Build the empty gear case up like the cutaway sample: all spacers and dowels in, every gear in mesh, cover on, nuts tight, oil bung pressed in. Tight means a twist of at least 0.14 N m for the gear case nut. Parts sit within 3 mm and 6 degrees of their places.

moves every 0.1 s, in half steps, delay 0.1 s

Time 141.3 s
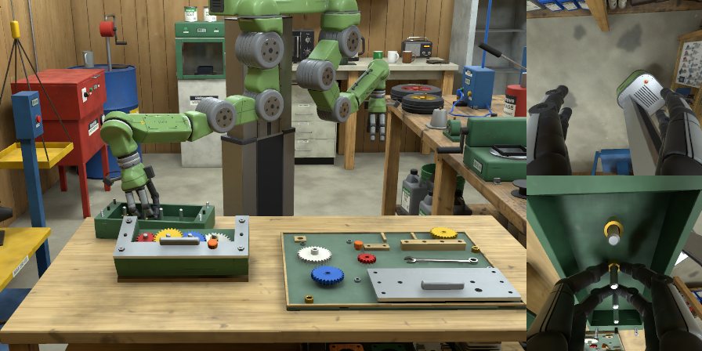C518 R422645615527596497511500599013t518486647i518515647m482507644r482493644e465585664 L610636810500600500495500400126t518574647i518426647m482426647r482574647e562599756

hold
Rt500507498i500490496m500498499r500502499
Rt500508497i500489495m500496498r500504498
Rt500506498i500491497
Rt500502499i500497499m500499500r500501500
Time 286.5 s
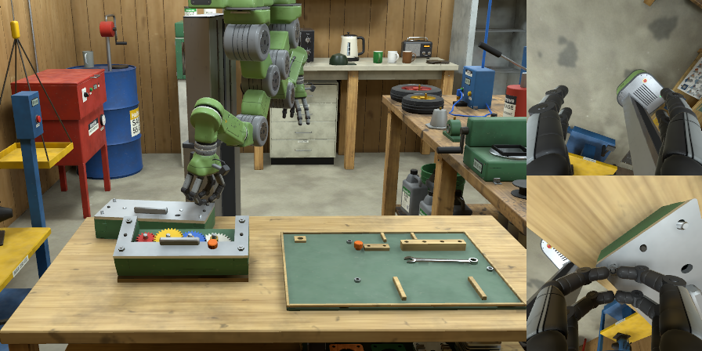C518 R458639626492599509421500438009t518487630i518511630m482508629r482492629e489601688 L532627845500600500542500409126t518574647i518426647m482426647r482574647e515590775

R515504506500608500500i500498499m500501500
R513504505500584500500i500499499
R506502501500540500500t500501500i500500501m500499500r500501500
Rt500499500i500501500m500501500r500499500
Rt500498500i500502500m500502500
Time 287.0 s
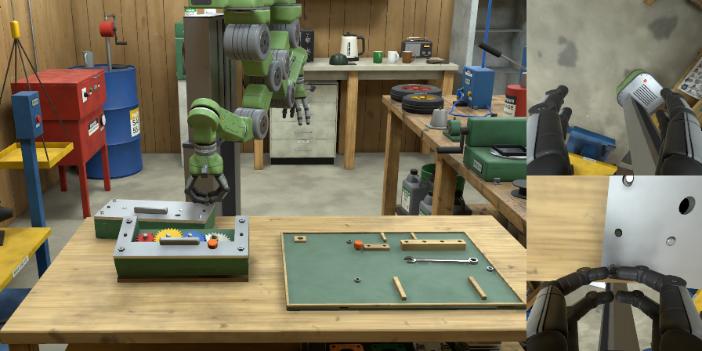C518 R461639627499599512400499493009t518487630i518512630m482509629r482492629e489597688 L532627845500600500542500409126t518574647i518426647m482426647r482574647e515590775

Rt500497500i500503500m500503500r500497500
Rt500497500i500504500m500503500r500497500
R502500500t500496500i500505500m500507500r500492500
Rm500507501r500492501
R500500500t500499501
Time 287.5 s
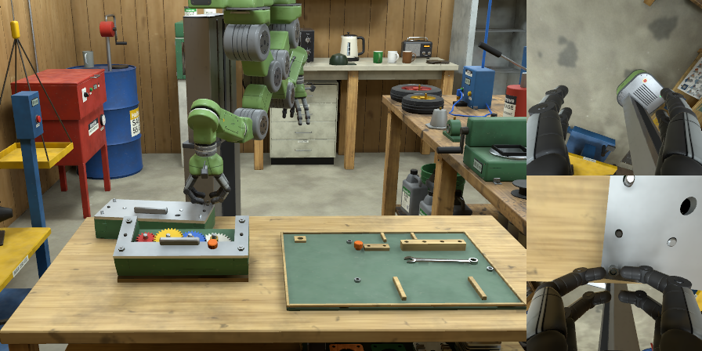C518 R461639627499599512400500492020t518481630i518517630m482516630r482485629e489598688 L532627845500600500542500409126t518574647i518426647m482426647r482574647e515590775

Rr500497501
hold
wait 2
R494500499500454500500
R488500497500408500500
R485500494500394500500
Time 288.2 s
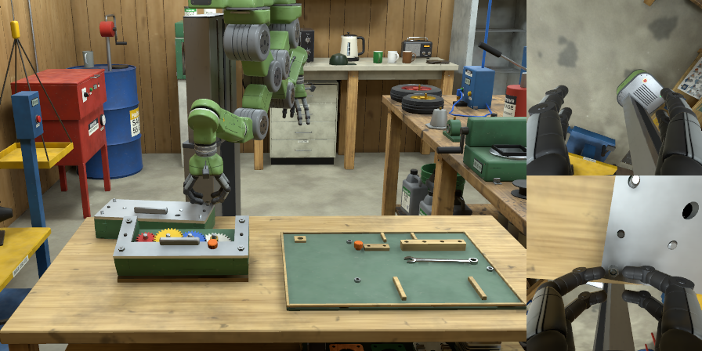C518 R460639627497599512402500478021t518482631i518518630m482518630r482482630e489597688 L532627845500600500542500409126t518574647i518426647m482426647r482574647e515590775

R487500491500392500500
R490498487500392500500
R492498485500392500500
R494500485500394500500
R498500486500394500500
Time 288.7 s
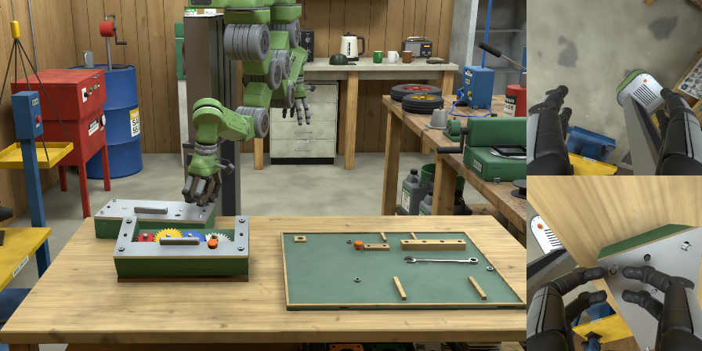C518 R457639623488599503478500402021t518482631i518518630m482518630r482482630e490596691 L532627845500600500542500409126t518574647i518426647m482426647r482574647e515590775

R502500486500392500500
R504500485500392500500
R508500485498392500500
R511500489498392500500e503504506
R513500490500394500500e502508502
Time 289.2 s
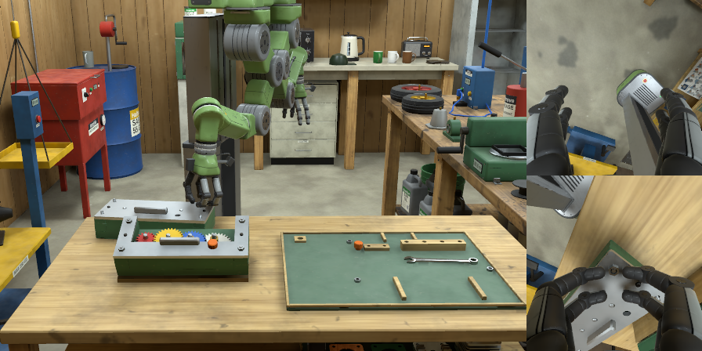C518 R458639619491599492565500424021t518482631i518518630m482518630r482482630e491595693 L532627845500600500542500409126t518574647i518426647m482426647r482574647e515590775

R515500492500394500500e500504498
R516498496500392500500e502500498
R516500500500392500500e500500496
R515500504500392500500
R515500506500392500500e499492494
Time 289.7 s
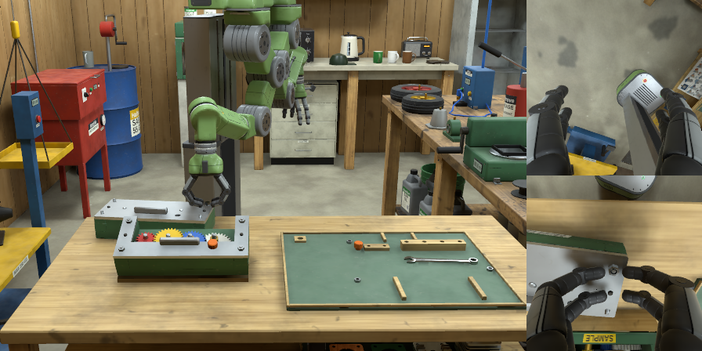C518 R462639617502599488599500516021t518482631i518518630m482518630r482482630e492596693 L532627845500600500542500409126t518574647i518426647m482426647r482574647e515590775

R511500511500392500500
R510500513500392500500e497488494
R508500513500392500500e497492492
R506500513500392500500e495494491
R504500516500390500500e495492493 Le500502500
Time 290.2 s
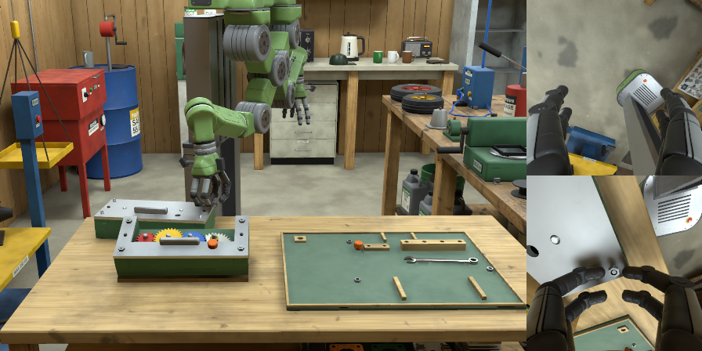C518 R465639620511599495537500593021t518482631i518518630m482518630r482482630e491593691 L532627845500600500542500409126t518574647i518426647m482426647r482574647e515590775

R500498516500390500500t500504500i500497500m500498500r500502500
R496500517500392500500t500506500i500495500m500495500r500505500e497492492
R494500515500400500500e497504494
R495498507500438500500t500504500i500496500m500495500r500505500
R498498502500478500500t500500499i500498499m500499499r500501499
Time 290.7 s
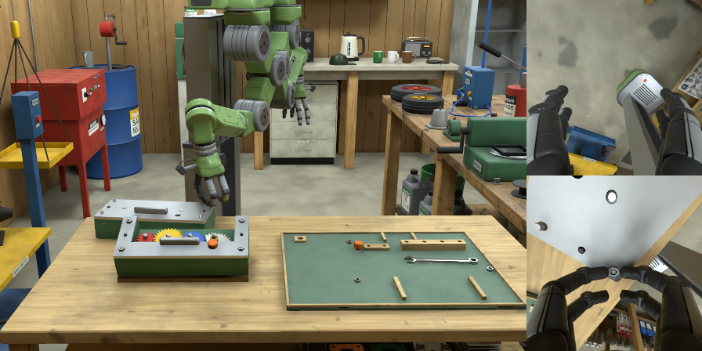C518 R465639625510599507441500581012t518486631i518514630m482514630r482485630e490591689 L532628845500600500541500409126t518574647i518426647m482426647r482574647e515591775

Rt500503497i500493496m500494496r500506496
R500500498500508500500t500506494i500488492m500490493r500510493
R503500494500546500500t500507495i500488492m500489493r500511493
R507500487500586500500t500508497i500487494m500492497r500508497
R504500483500604500500i500486493m500493498r500507498
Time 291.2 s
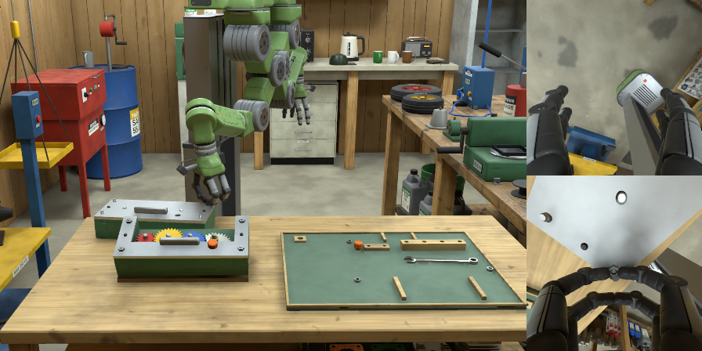C518 R465639625510599506446500584008t518488629i518512629m482506626r482493626e490592689 L532627845500600500541500409126t518574647i518426647m482426647r482574647e515591775

R502502484500608500500i500486493e500526500
R498502484500608500500t500506497i500489494m500496498r500504498
R496502484500608498500t500504498i500491496m500499499r500501499e500524502
R492502485500608498500t500502499i500494497m500501501r500499501
R490502487500608500500i500495497m500502501r500498501
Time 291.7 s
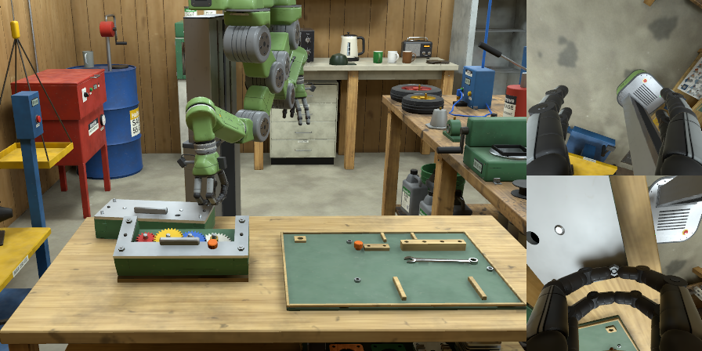C518 R465639620510599493552500586008t518489630i518512630m482506627r482493627e490601690 L532627845500600500542500409126t518574647i518426647m482426647r482574647e515591775

R487504489502606500500t500501500i500496499m500502502r500497502
R485504492500608498500i500497499m500503501
R483502496500608500500t500500501r500498501e500514502
R484502498500608500500i500498499m500502501r500498501
R484504502500608500500
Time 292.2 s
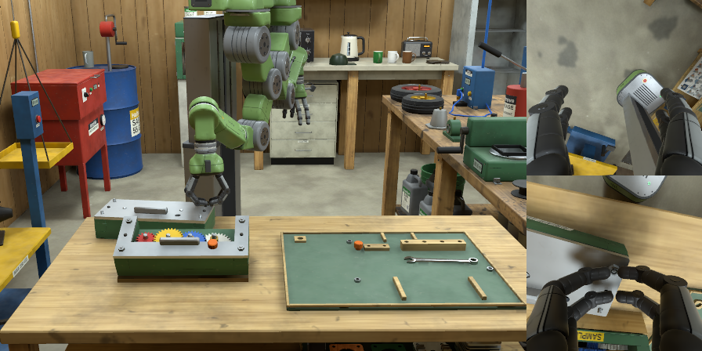C518 R461639617500599488600500500008t518488630i518512630m482510629r482490629e490607689 L532627845500600500542500409126t518574647i518426647m482426647r482574647e515591775

R484504504500608500500i500497499e498508498
R487502508500608500500t500501499i500496498m500499499r500501499e500498500
R487502512500608500500m500498499r500502499e500494500
R489504513500606500500t500502499i500495498
R494502515500606500500m500498499r500502499
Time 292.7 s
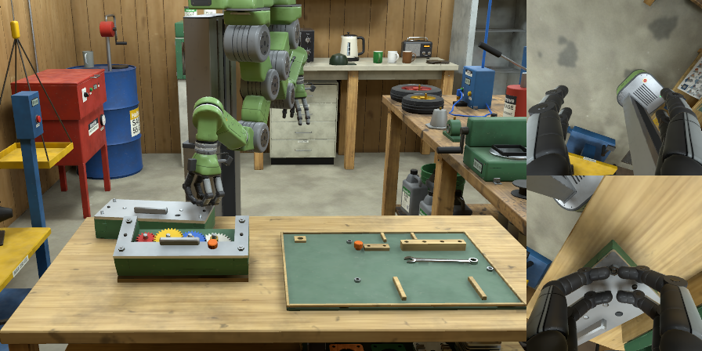C518 R457639620489599494552500414008t518488630i518512630m482509629r482490629e490608689 L532627845500600500541500409126t518574647i518426647m482426647r482574647e515591775

R498502516500608500500
R500502516500608500500
R504502516500608500500
R506502515500608500500
R510502513500608500500
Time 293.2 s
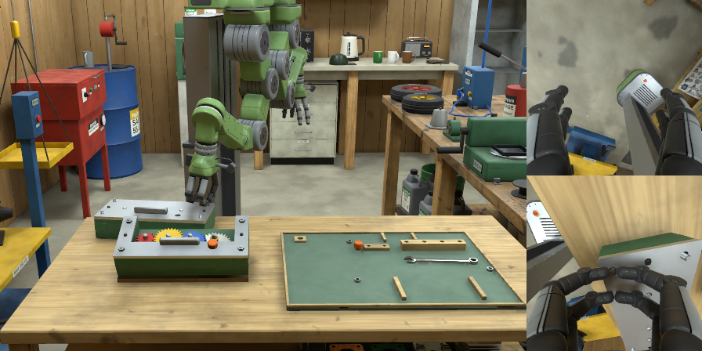C518 R457639624488599504463500407008t518487630i518512630m482508628r482492628e489606688 L532627845500600500541500409126t518574647i518426647m482426647r482574647e515591775

R511502511500608500500
R515502508500608500500
R515502506500600500500t500502500i500497498
R510502503500562498500t500501500i500499499
Rt500499500i500501500m500501500r500499500
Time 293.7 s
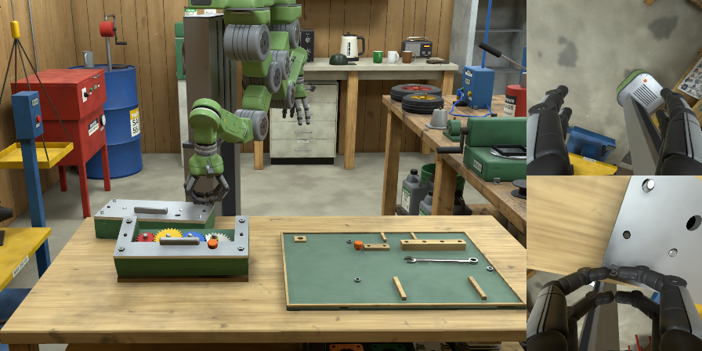C518 R461639627498599512401500487008t518487630i518512630m482508628r482492628e489598688 L532627845500600500541500409126t518574647i518426647m482426647r482574647e515591775

R500502500502502500500t500498500i500501500m500502500r500498500
Rt500497500i500502500m500503500r500497500
Rt500497500i500503500m500503500r500497500
Rt500495500i500505500m500507500r500494500
Rt500497500m500507501r500494501
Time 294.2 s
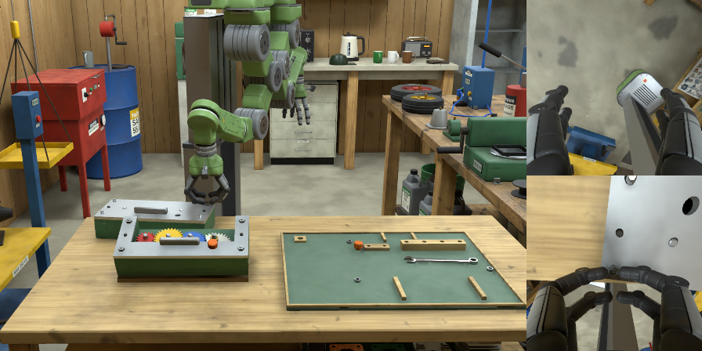C518 R461640627499599513400500491013t518485630i518514630m482510628r482489628e489597688 L532627845500600500542500409126t518574647i518426647m482426647r482574647e515591775

Ri500503501m500506502r500494502
hold
hold
hold
hold
R494500497500456500500
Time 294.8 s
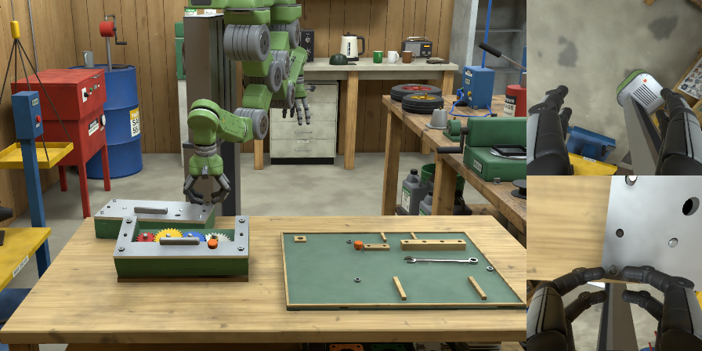C518 R461640627499599513400500491021t518481630i518518631m482518630r482482630e489597688 L532627845500600500542500409126t518574647i518426647m482426647r482574647e515591775

R487498495500410500500
R487498493500394500500e503490512 Le500502500
R489500491500392500500e506490513 Le500504500
R488500487500392500500
R490500487500394500500
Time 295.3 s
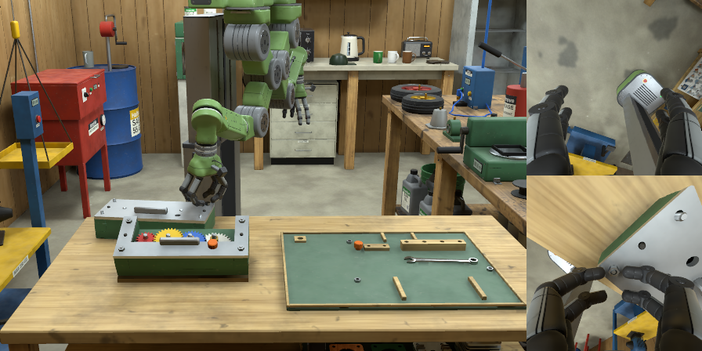C518 R458639625491599509433500426021t518481630i518518631m482518630r482482630e490596690 L532627845500600500542500409126t518574647i518426647m482426647r482574647e515591775

R496500484498394500500
R500500484500394500500
R502500484500392500500
R504500485500392500500
R509500487500394500500e503506506
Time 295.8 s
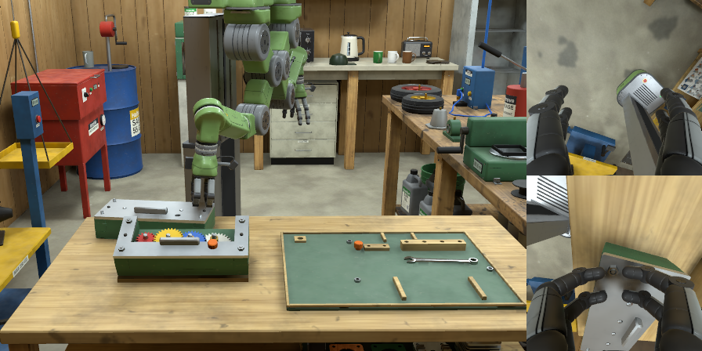C518 R457640620489599495539500408021t518481630i518518631m482518630r482482630e491594693 L532627845500600500542500409126t518574647i518426647m482426647r482574647e515591775

R511500489500394500500e502512502
R511500491500392500500e502506500
R513498492500392500500e502502498
R516500498500394500500e502498498
R516500500500394500500e500500496
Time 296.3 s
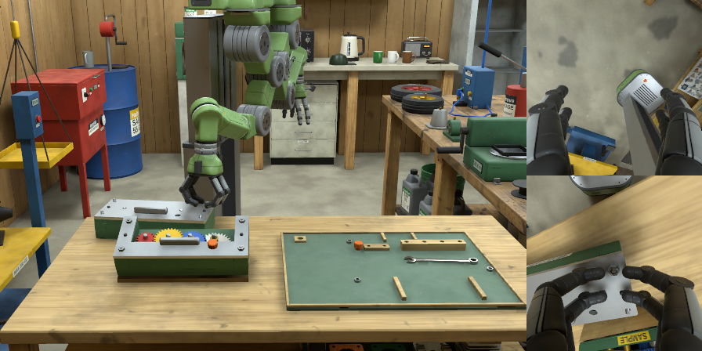C518 R461639617498599488599500485021t518481630i518518631m482518630r482482630e492596693 L532627845500600500541500409126t518574647i518426647m482426647r482574647e515591775

R515500504500392500500e499496494
R515500506500392500500e499492494
R513500509500392500500
R511500511500392500500e497488492
R508500515502392500500
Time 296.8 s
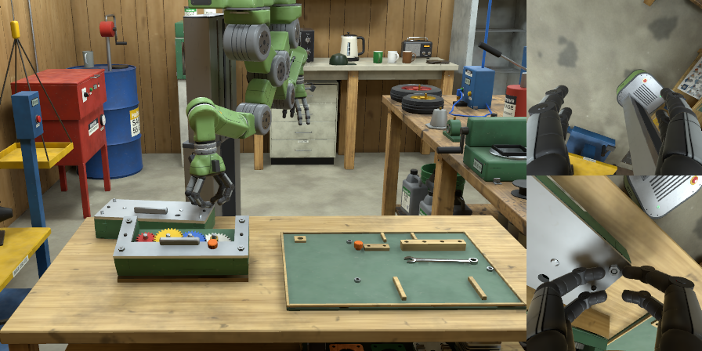C518 R465640619509599492564500577021t518481630i518518631m482518630r482482630e491593692 L532627845500600500542500409126t518574647i518426647m482426647r482574647e515591775

R506500515500392500500e495492491
R502500516500392500500e495500491
R498500514500392500500t500504501i500497500m500498501r500502501e495498491
R496500515500392500500t500506501i500495500m500496501r500504501e495494493
R494500515500400500500i500495500m500495500r500505500
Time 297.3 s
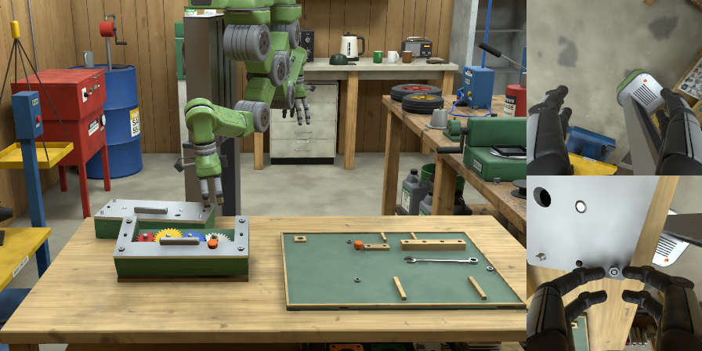C518 R466640623512599503477500597019t518482630i518518631m482518630r482482630e490592690 L532627845500600500541500409126t518574647i518426647m482426647r482574647e515591775

R495500509500438500500t500501500i500498500m500498500r500503500e498494498
Rt500501498i500496498m500495498r500505498
Rt500505495i500490494m500491494r500509494
R502498498500508500500t500509494i500486491m500486491r500514491
R503500494500546500500i500487493m500490494r500510494
